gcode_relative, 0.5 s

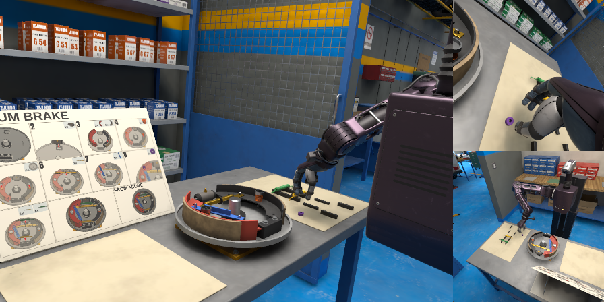R 457 -220 66, 0 0 -100, 97 -25 0, 28, tips 12 19 104, 20 60 106, 5 60 105, -8 34 55, -17 33 50. Base. Camera -137 550 378, 76 -61 -22, -61 -79 8

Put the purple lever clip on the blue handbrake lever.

G91 G1 X-0.3 Y-2.7 Z-7.1 A-0.2 B0.1 C0.5 S28.0
